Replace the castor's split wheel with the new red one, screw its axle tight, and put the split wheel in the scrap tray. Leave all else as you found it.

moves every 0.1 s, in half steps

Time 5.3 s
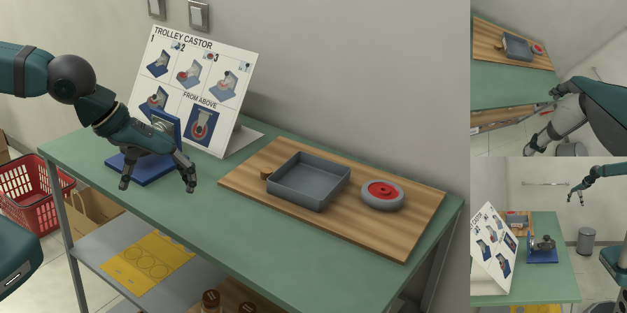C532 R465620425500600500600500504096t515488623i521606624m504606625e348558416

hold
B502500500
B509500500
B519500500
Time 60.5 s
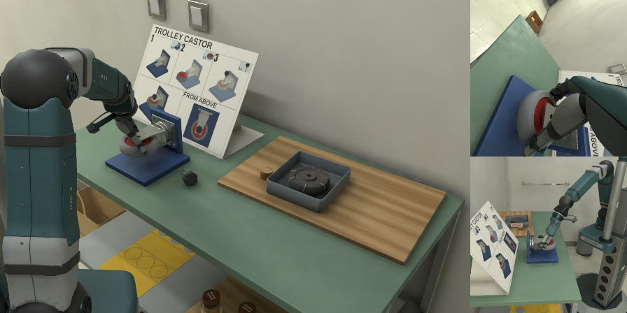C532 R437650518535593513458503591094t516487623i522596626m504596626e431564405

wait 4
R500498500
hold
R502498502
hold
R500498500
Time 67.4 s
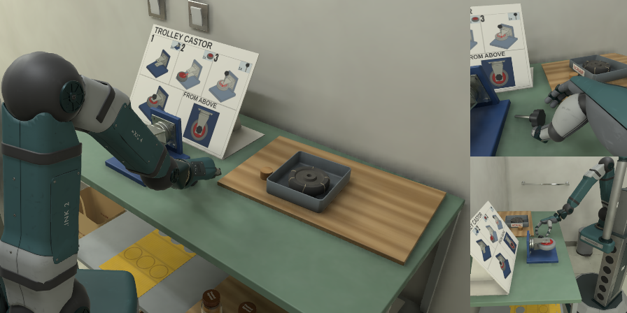C532 R474661493473571566593500537052t515514625i521580626m505581625e438560392

R493518514500498500500
R493514512500498500500
R498508508
hold
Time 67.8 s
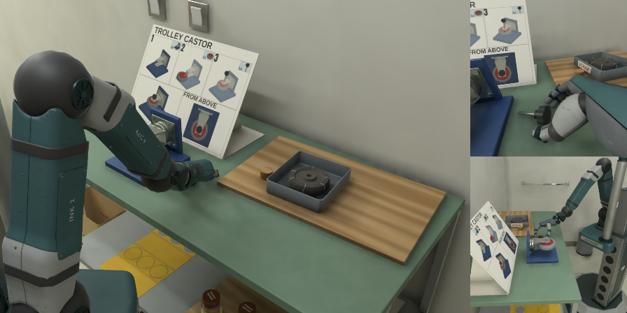C532 R473664495472571565592500539052t515514625i521580626m505581625e439562396

hold
Rt500505500i500495500m500495500
hold
Rt500505500i500495500
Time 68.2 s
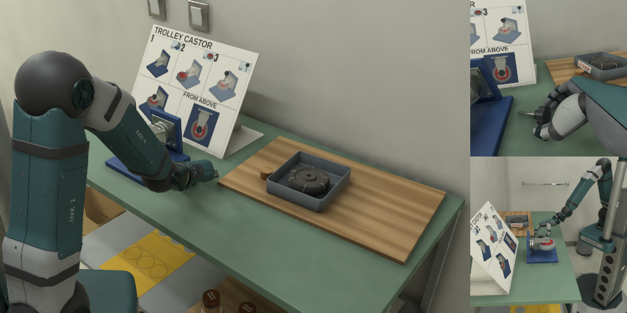C532 R473664495472571565592500539044t515517625i521576626m505577625e439562396

Rt500504500i500495500m500495500
Rt500504500i500494500m500495500
Rt500504500i500494500
Rt500505500i500494500m500495500
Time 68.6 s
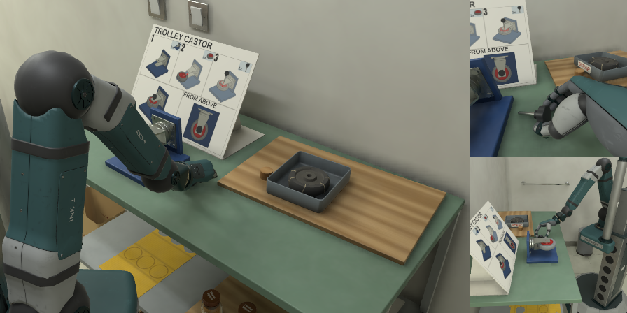C532 R473664495472571565592500539035t515521625i521570626m505572625e439562396

Rt500502500i500499500m500496500
Rt500500499m500496500
Rt500502499i500497499m499500500
Rt500510498i500492498m500499499
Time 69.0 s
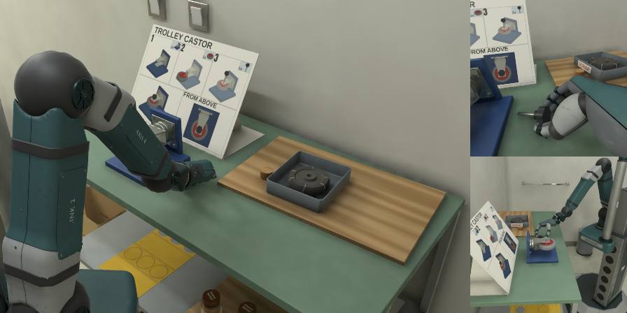C532 R473664495472571565592500539033t515521624i521570626m504569625e439562396

Rt501518496i500488497m500497498
Rt502523495i500486497m500494498
Rt502521495i499486496
hold
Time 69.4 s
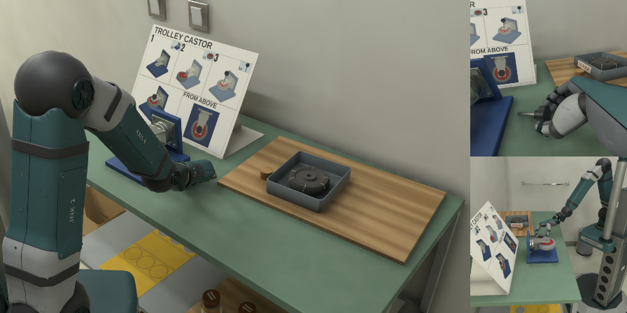C532 R473664495472571565592500539030t515524624i521569626m504569625e439562396

Ri499485496
hold
R500498500
R500482500
R498462500500498498500
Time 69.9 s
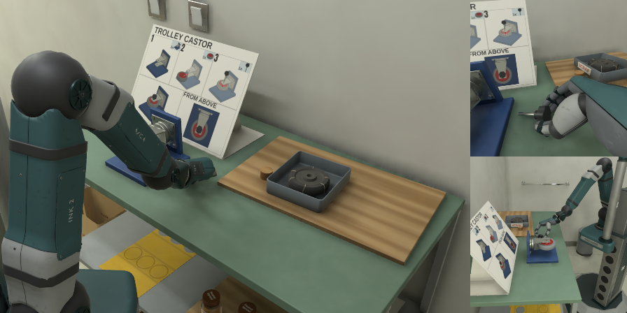C532 R473661495472571565592500539030t515524624i521569626m504569625e439561395

R494442502498494494500
R490428507495488490500
R483434513489482483500
R479446515487476479500
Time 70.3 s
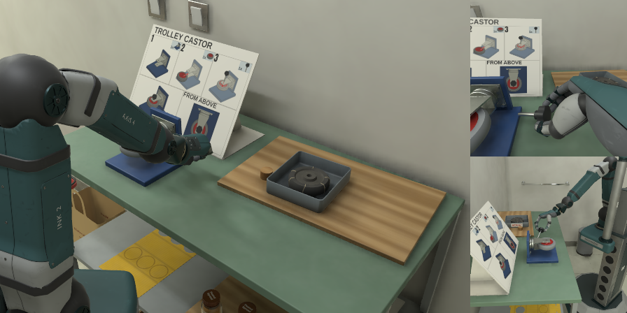C532 R471648497473577558587494549030t515524624i521569626m504569625e434559386

R477454517487474477500
R477456517489474477500
R475458517489474477500
R475458517489474477500
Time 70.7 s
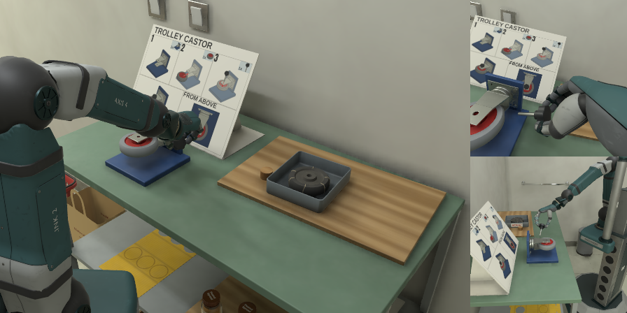C532 R466639500478586546574484565030t515524624i521569626m504569625e432558382

R475458517489474477500
R475458517489474477500
R475460517489474477500
R475460515489474477500
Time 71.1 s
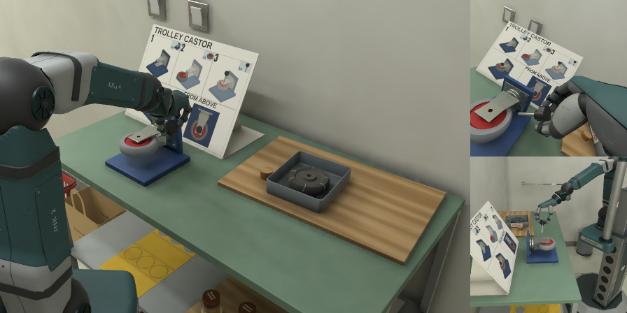C532 R461630503486593535556478580030t515524624i521569626m504569625e431558381

R473464514491474477500
R473470516491474477500
R473476516491472477500
R475480515491472477500
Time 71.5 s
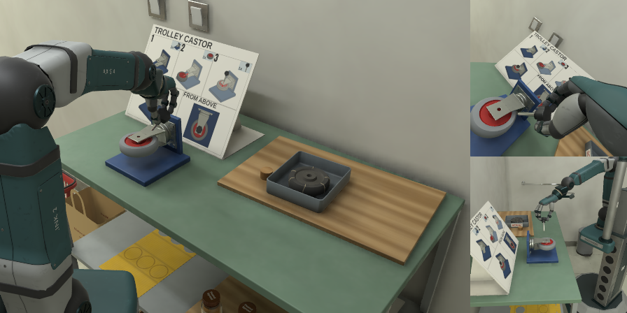C532 R456624506497596526534476591030t515524624i521569626m504569625e431558381

R475484515491474477500
R475486515493474478500
R473490514493472478500
R473492514493472478500
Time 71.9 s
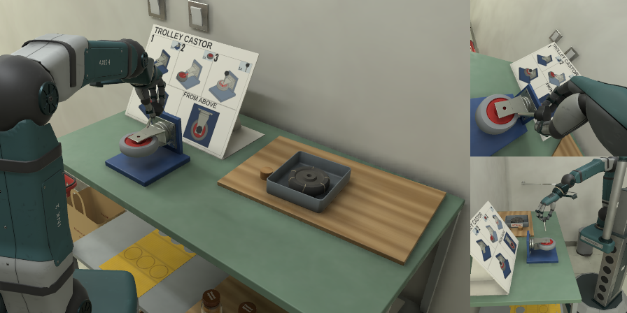C532 R452621509510597521510478597030t515524624i521569626m504569625e431559384

R475496515493472478500
R475498515493472478500
R473500512493472478500
R473502512495472478500
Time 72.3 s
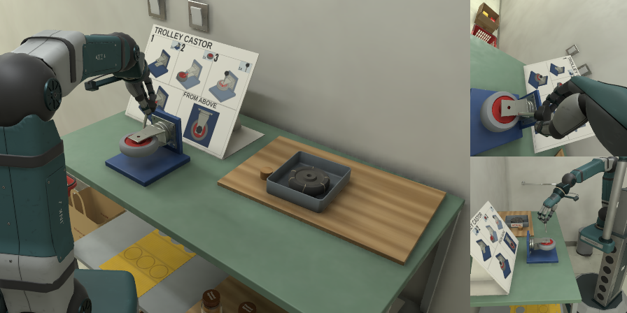C532 R447621512523595520486483598030t515524624i521569626m504569625e431559387

R475502513495472478500
R475502513495472478500
R473502512495472478500
R475502513495472478500
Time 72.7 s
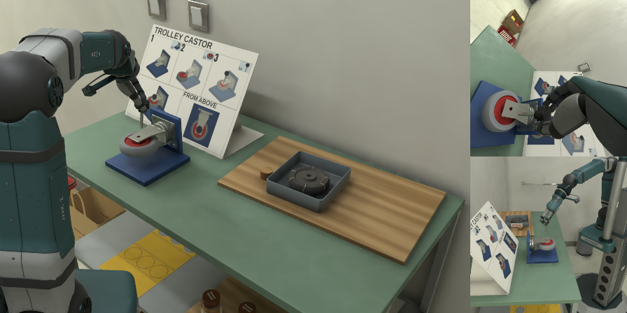C532 R442621515535591523463491593030t515524624i521569626m504569625e431560390

R475502511495474480500
R477502509497476482500
R484502507499482486500
R490502503498490492500
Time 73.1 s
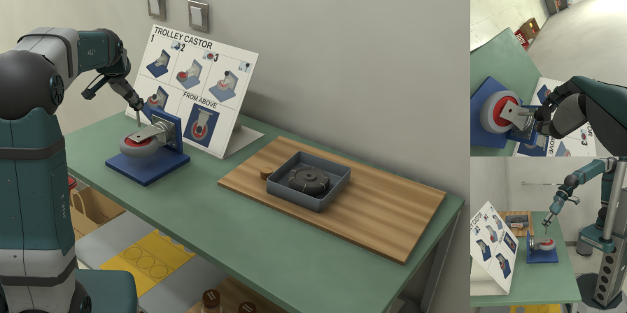C532 R439622517543586527449499586030t515524624i521569626m504569625e430560392

hold
R498500500500498500500
hold
hold
R498508500500502502500
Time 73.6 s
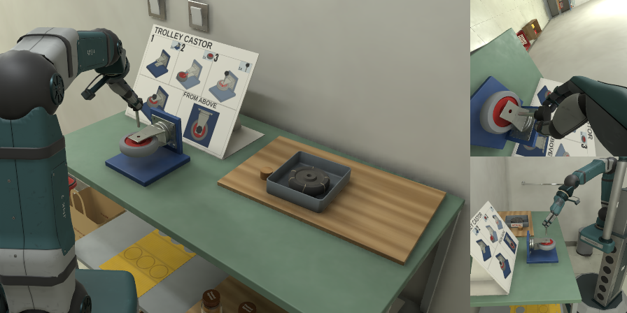C532 R438622517543586527448500585030t515524624i521569626m504569625e430560393

R498518502502502504500
R498522502502502504500
R498520502
R500516500
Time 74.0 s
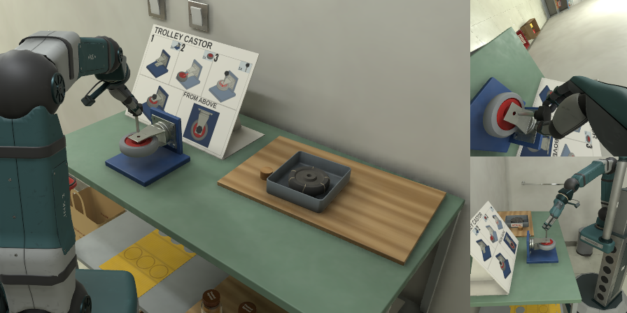C532 R438626517542587527449498586030t515524624i521569626m504569625e430560394

R500512500
R500508498
R500502498500500500500t503520495i499485496m501493498
hold
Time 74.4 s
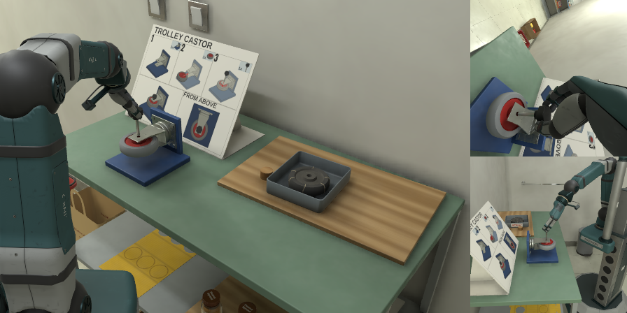C532 R438628517542587527449498586030t515524624i521569626m504569625e430560394

hold
R500500500
R500504500
R500508502
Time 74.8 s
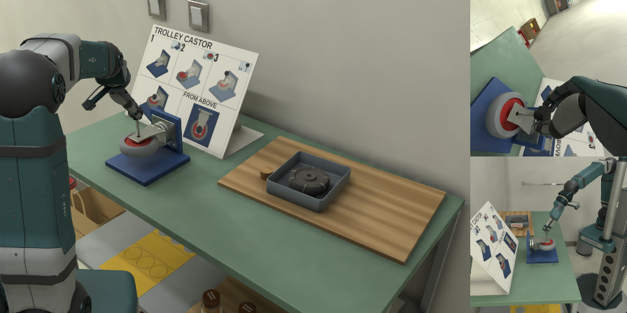C532 R438629517542587527449498586030t516523624i521569626m505568625e430560394

R500510500
R500512500
R500512500
R500510500
